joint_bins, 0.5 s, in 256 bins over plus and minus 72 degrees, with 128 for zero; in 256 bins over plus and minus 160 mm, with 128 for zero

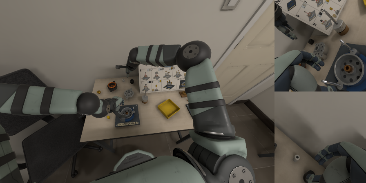R joints 123 12 46 78 43 -4 -5, 651 -99 120, 4 18 -98, 98 -19 1, 32, tips 13 17 104, 20 62 105, 5 61 105, -8 34 56. L joints 126 18 66 131 52 20 -11, 408 3 85, 3 -1 -100, -86 51 -3, 47, tips 13 -10 104, 20 -69 105, 5 -70 105, -8 -34 56. Torso joints 634. Base. Head -16 51. Camera 128 -21 562, 61 -18 -78, -28 -96 0

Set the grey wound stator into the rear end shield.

155 140 128 169 147 130 139 101 128 128 128 128 128 128 128 128 128 128 128 128 124 124 122 103 138 122 140 255 128 140 127 128 116 128 128 115 128 128 128 128 127 128 128 128 128 128
